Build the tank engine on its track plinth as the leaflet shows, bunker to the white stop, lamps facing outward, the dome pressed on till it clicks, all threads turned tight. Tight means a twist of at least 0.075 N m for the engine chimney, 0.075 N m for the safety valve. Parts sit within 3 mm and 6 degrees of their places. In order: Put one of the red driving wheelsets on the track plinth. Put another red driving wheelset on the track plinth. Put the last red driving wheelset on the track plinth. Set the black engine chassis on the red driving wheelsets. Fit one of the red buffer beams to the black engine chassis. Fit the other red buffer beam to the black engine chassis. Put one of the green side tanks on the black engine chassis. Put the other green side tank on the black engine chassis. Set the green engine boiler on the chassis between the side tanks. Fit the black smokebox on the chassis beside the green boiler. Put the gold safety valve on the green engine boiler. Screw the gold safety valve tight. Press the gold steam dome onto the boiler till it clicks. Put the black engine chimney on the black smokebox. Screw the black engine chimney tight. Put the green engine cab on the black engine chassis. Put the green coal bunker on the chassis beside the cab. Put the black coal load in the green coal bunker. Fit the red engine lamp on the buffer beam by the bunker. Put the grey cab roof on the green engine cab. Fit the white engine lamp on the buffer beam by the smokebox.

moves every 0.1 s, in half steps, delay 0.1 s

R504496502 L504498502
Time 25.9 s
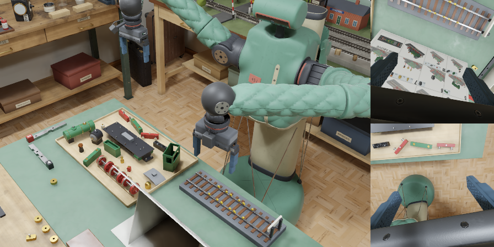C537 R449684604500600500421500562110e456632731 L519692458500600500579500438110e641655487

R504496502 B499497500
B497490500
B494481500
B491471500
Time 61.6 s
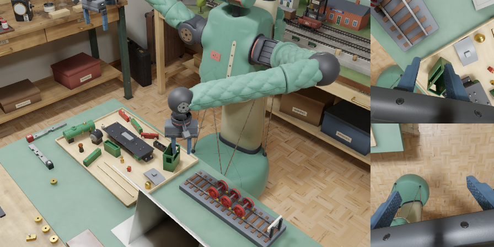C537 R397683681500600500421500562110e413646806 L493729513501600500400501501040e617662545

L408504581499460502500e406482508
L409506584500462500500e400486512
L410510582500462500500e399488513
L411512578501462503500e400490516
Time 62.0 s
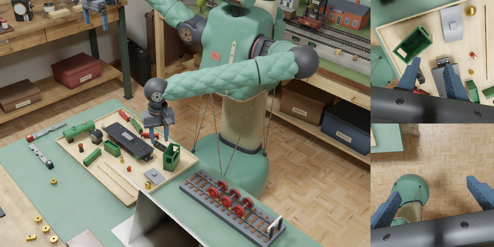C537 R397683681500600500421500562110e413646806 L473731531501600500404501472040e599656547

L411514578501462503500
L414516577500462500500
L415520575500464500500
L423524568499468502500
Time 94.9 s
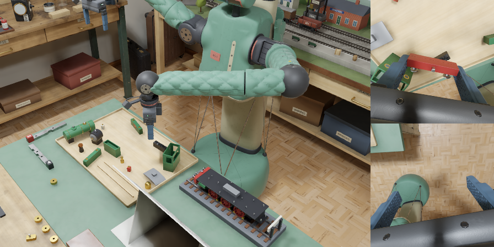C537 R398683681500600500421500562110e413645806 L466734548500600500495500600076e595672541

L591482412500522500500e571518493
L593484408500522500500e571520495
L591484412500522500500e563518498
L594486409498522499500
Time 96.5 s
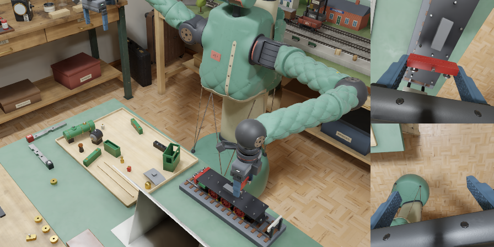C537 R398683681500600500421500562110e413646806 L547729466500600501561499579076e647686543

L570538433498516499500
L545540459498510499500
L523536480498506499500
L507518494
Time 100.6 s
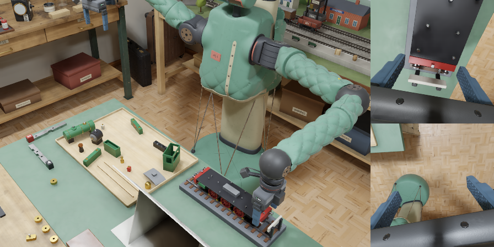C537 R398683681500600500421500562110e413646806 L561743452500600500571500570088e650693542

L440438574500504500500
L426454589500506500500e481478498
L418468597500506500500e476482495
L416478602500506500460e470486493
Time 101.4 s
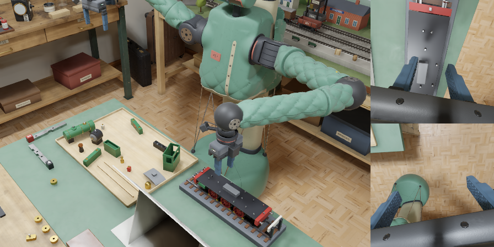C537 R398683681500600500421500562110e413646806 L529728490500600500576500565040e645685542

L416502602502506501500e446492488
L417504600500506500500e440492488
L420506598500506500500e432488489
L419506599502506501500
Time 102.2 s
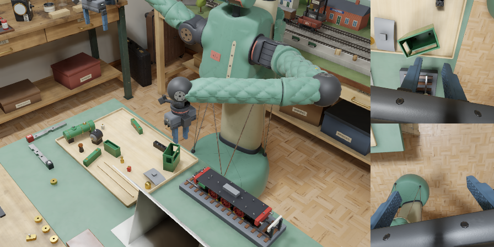C537 R397683681500600500421500562110e413646806 L492731534500600500581500559034e621679539

L419514599500506500500e406496499
L419516601500506500500e398498502
L420518598502506501500e401500505
L423518597502506501500e399502509
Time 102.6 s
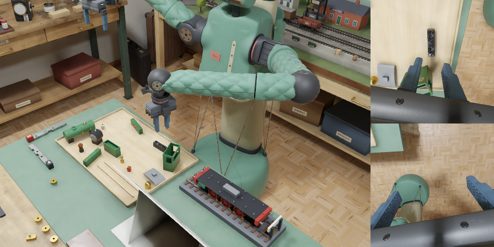C537 R397683681500600500421500562110e413646806 L474735555500600500583500555034e602677539

L420520598499506502500e393506513
L421522596499506502500e393506517
L426528594e394512520
L435528580502504501500e405516520
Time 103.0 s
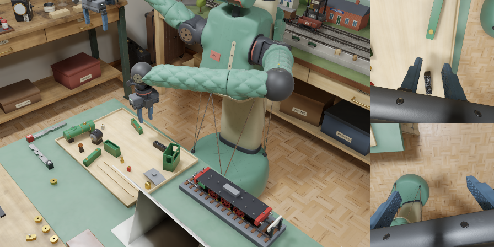C537 R397683681500600500421500562110e413645806 L457741577501600499586500551034e581676543

L452528562
L471524540
L487514518
L498504505499502502500
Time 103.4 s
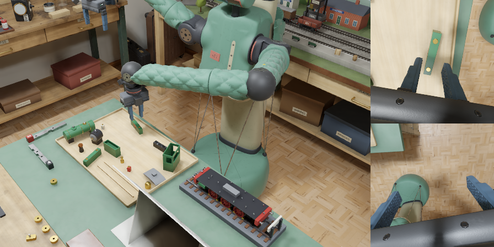C537 R397683681500600500421500562110e413645805 L447747588501600500587499550034e567678546

hold
hold
hold
hold
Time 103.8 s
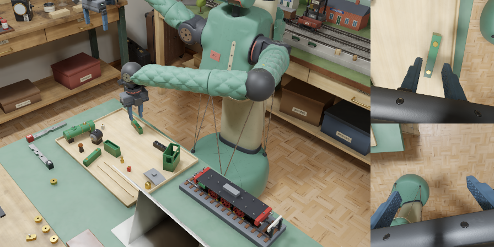C537 R398683681500600500421500562110e413645805 L447747588500600500587500549034e566679546

L504496500
L505496498
hold
hold
hold
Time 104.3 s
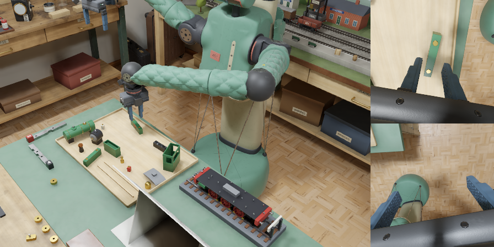C537 R398683681500600500421500562110e413645805 L447747588500600500587500549034e566679546

L503510499500498500500
L503524499
L503534499
L502534501
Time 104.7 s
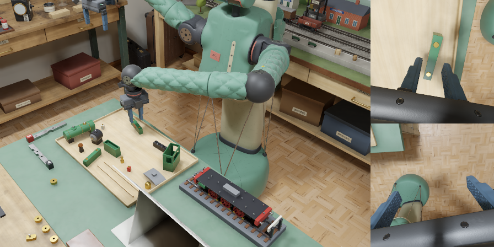C537 R397683681500600500421500562110e413645805 L447751588500600500587500550034e566680546

L504530502
L504520502500500500466
L502508501
L502500501
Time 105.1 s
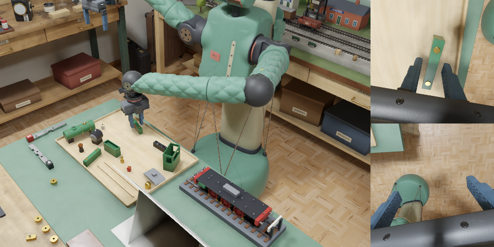C537 R398683681500600500421500562110e413645805 L447757588500600500587500550026e565684545

hold
hold
hold
L505478498
L510456492e505482502
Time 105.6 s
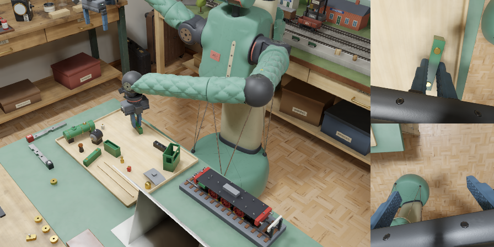C537 R398683681500600500421500562110e413645805 L447757588500600500587500550015e565684545

L525438470502498501500
L544432443500496500500
L561436420500494500500
L570444409500494500500e577488485
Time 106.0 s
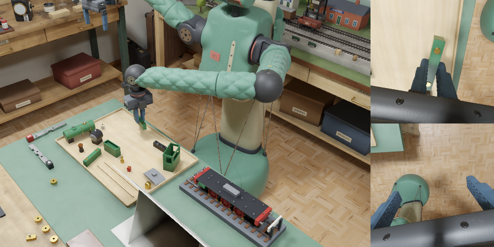C537 R398683681500600500421500562110e413645805 L453744579500600500586500552015e573679544

L575454402500494500500e579494486
L574460404500494500500e576498488
L575466402500494500500e575502490
L574468402500494500500
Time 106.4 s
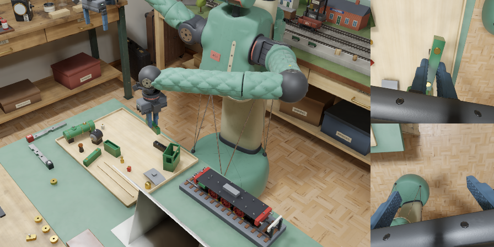C537 R398683681500600500421500562110e413645806 L469735558500600501583500556015e592676540

L578470397498492499500
L577474399498492499500
L577476399500494500500e560508499
L577478399500494500500e555506501
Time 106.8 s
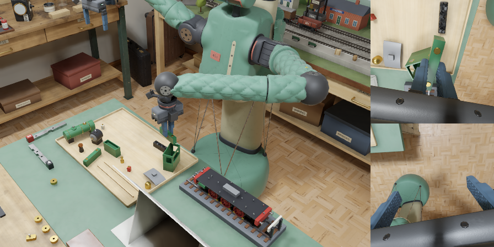C537 R398683681500600500421500562110e413646806 L483730539500600500580500560015e610678539

L576482401500494500500e550510501
L578484397498494499500e546512501
L577486399498494499500e539514500
L579486400500494500500e535514501
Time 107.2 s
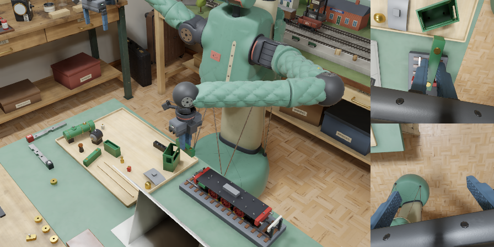C537 R398683681500600500421500562110e413646806 L501726513500600500577500563015e624679540

L578490401500494500500e526512501
L580494398498492499500e526516501
L577498399498492499500e518516499
L574504400500494500500e512516499
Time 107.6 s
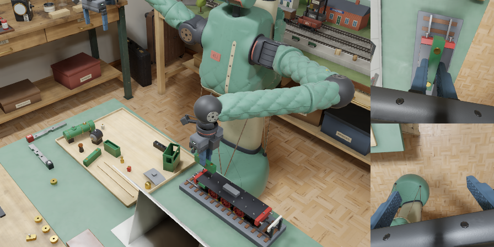C537 R398683681500600500421500562110e413646806 L518725491500600501574500567015e633682540

L571514407500494500500e505516498
L563522421
L542526447498496499500
L521526472
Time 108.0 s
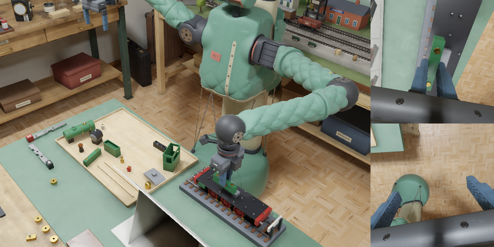C537 R398683681500600500421500562110e413646806 L530728473500600501572499570015e637685540

L509514491
L503502499
hold
hold
hold
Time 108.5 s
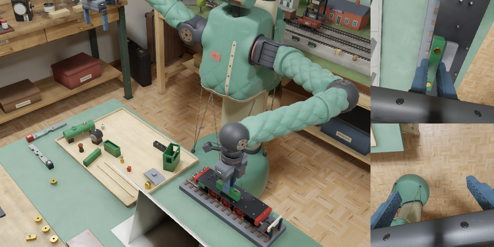C537 R398683681500600500421500562110e413646806 L533732469500600501571500571015e638687540

hold
L500496504
hold
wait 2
L502500501
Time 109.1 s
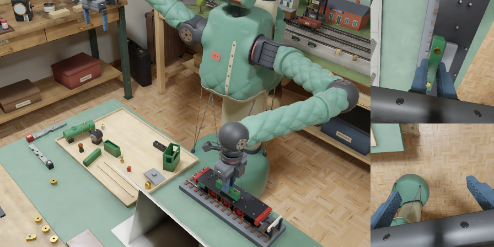C537 R398683681500600500421500562110e413646806 L533732470500600501571500571015e638686540

L499504502
L499508502
L502508501
L502508501
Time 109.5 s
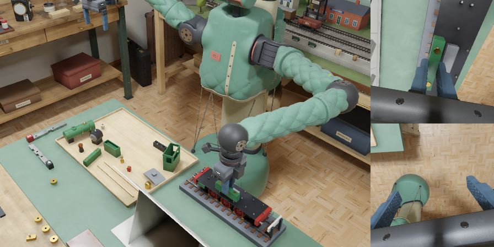C537 R398683681500600500421500562110e413646806 L533734470500600501571500571015e638687540

L501508503
L501508503
L502508501
L502508501
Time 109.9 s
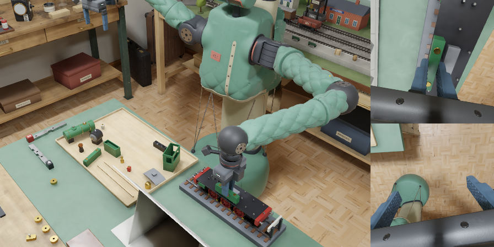C537 R398683681500600500421500562110e413646806 L533736470500600500571500571015e638688540

L501494503
hold
hold
hold
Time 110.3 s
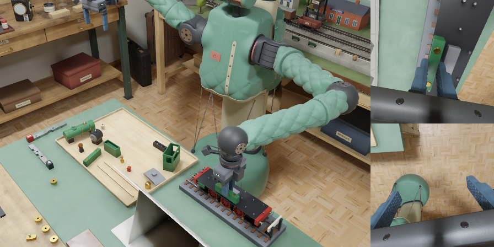C537 R398683681500600500421500562110e413646806 L533736470500600501571500571015e638688540

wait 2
L502494501
L502490501
L502490501
hold
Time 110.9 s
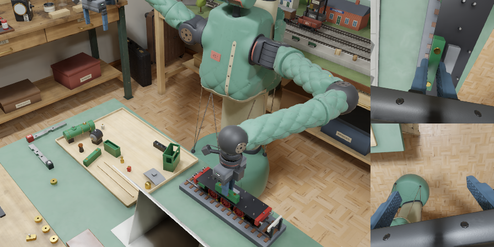C537 R398683681500600500421500562110e413646806 L533735470500600501571500571015e638688540

L502496501
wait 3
L502502501
L502506501498500499500
L501508503
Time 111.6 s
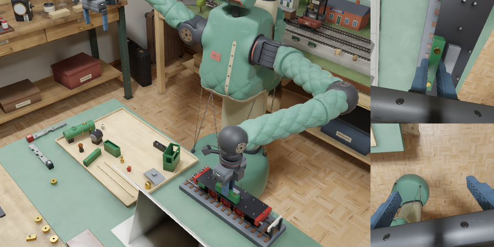C537 R398683681500600500421500562110e413646806 L533736470500600500571500571015e638688540

L501508503
L502508501
L502506501
L501496503
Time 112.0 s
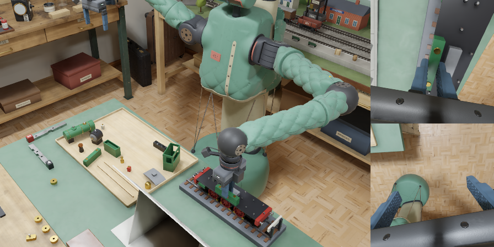C537 R398683681500600500421500562110e413646806 L533738470500600500571500571015e638689540

hold
hold
hold
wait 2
L502498501499500502510
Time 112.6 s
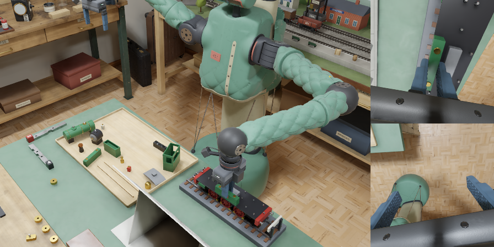C537 R398683681500600500421500562110e413646806 L533738470500600500571500571015e638689540

hold
hold
hold
hold
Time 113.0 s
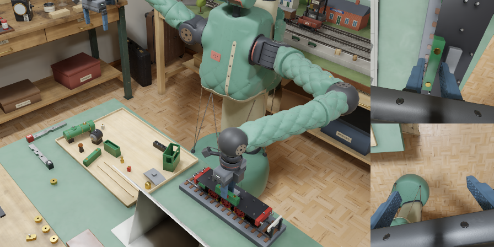C537 R398683681500600500421500562110e413646806 L533738470500600500571501571025e639689540

hold
L498480504
L490462507500496500500
L467458520500484500500
L440464536500474500500
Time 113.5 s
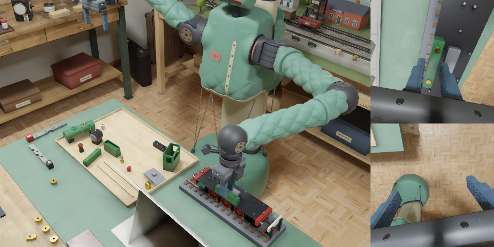C537 R398683681500600500421500562110e413646806 L532734470500600500570501572025e638688540

L415474547500464500500
L400480555500458500508e418478491
L394488559500456500500
L393490561500454500500
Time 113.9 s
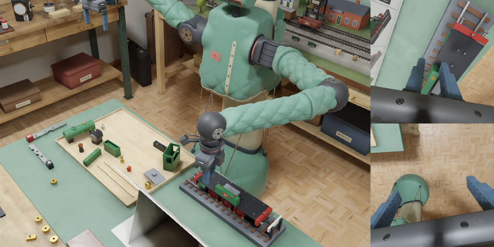C537 R398683681500600500421500562110e413646806 L515729479500600500550500587030e626683539

L392494563500454500500
L394496559500454500500e405490501
L394500559500454500500e399486504
L394502559499454502500
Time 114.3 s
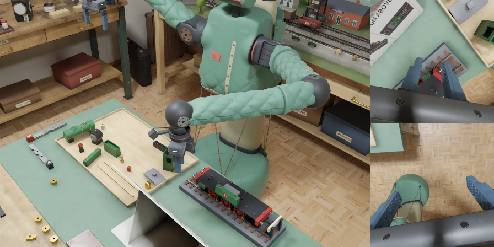C537 R398683681500600500421500562110e413646806 L491728492501600500517500599033e609680538

L394504559499454502500
L396506560502454501500
L396508558500456500500
L397510556499456502500e393500522
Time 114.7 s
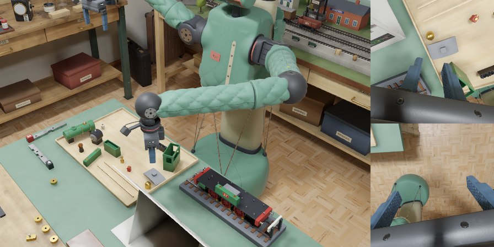C537 R397683681500600500421500562110e413646806 L467729505501600500482500598033e589678541

L396512558499454502500e389500526
L396512558499454502500e387508530
L396516558499456502500e383514535
L395520557499456502500
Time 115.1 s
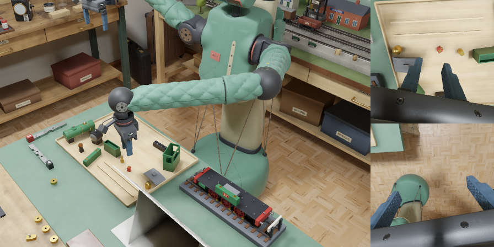C537 R397683681500600500421500562110e413645806 L444732518501600500450500587033e568676546

L396522558500454500500
L401528558500456500500
L411534551499460502500
L423538544499466502500
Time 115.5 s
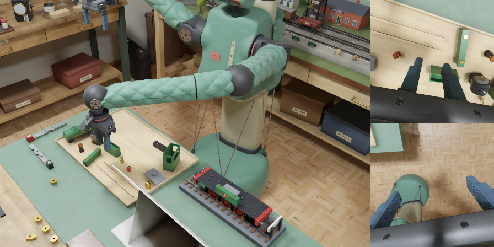C537 R397683681500600500421500562110e413645806 L421738531501600500424500565033e546679555

L449536530499478502500
L473530516499488502500
L493514506
L501504503
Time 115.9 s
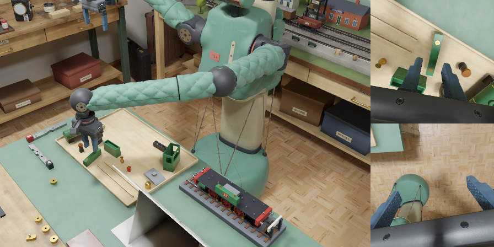C537 R397683681500600500421500562110e413645805 L409746537500600500414500551033e534684561

hold
hold
hold
hold
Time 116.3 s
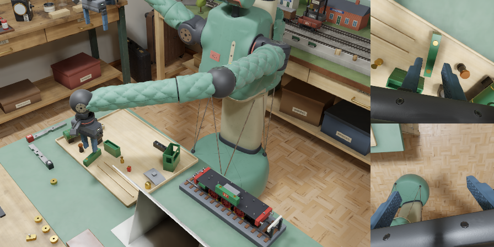C537 R398683681500600500421500562110e413645806 L408747538500600500413500550033e533685561

L504496500
L507496499
hold
hold
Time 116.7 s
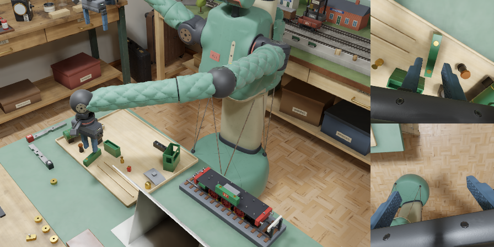C537 R397683681500600500421500562110e413645806 L408747538500600500413500550033e534685561

L502496501
hold
L502504501
L502516501500498500500
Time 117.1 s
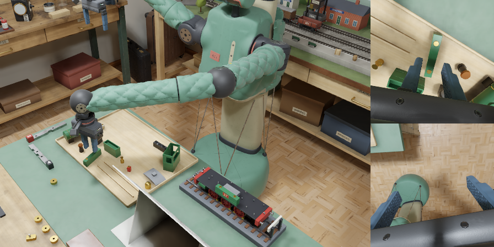C537 R397683681500600500421500562110e413645806 L408747538500600500413500550033e534685561

L504526502
L504532502
L504532502
L502524501
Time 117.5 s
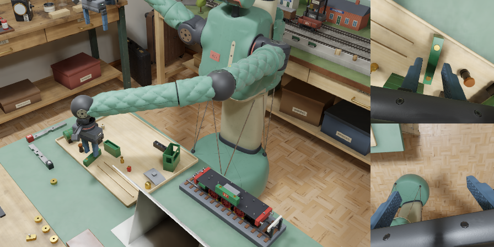C537 R397683681500600500421500562110e413645805 L408754538500600500413500549033e533687560

L502512501500500500467
L504502502
hold
hold
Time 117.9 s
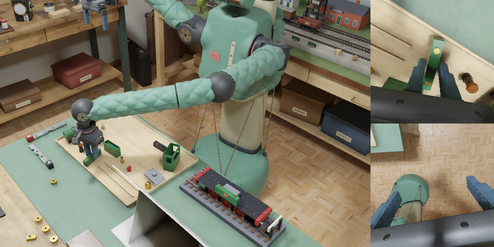C537 R397683681500600500421500562110e413645806 L408757538500600500413500549016e533689560

hold
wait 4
L502478501
L505456498500502500500
L521430492499508502500e500472504
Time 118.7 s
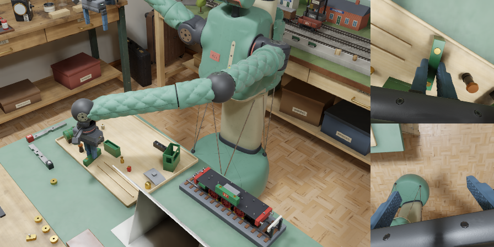C537 R397683681500600500421500562110e413645806 L408756538500600500413500549015e533689560

L542418486499514502500
L569416474500524500500
L592432463501534498500
L604446455500538500500
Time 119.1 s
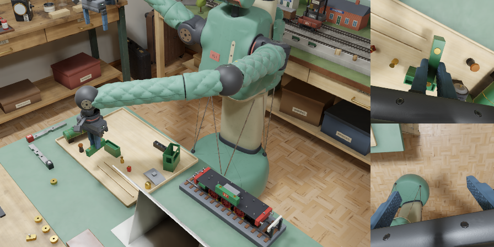C537 R397683681500600500421500562110e413645805 L414742535500600500417500556015e542679557

L608456455500540500500
L610466456501542498500
L609470458501542498500
L609476458501542498500
